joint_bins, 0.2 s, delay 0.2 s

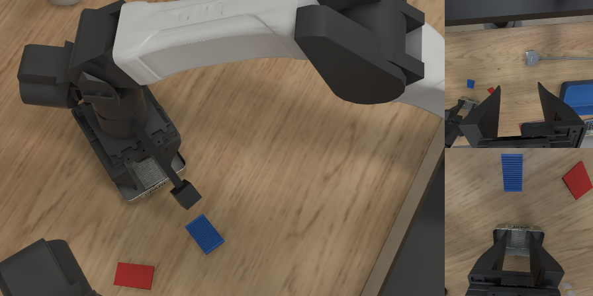R joints 21 54 62 63 91 52, 476 -104 14, 3 -1 -100, 50 86 0, 44. L joints 30 11 93 75 93 31, 303 141 170, 4 3 -100, -3 100 3, 75. Camera 222 143 877, 20 -34 -92, -88 -47 -2

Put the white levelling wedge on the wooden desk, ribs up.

128 128 128 128 128 128 88 128 128 128 128 128 128 255
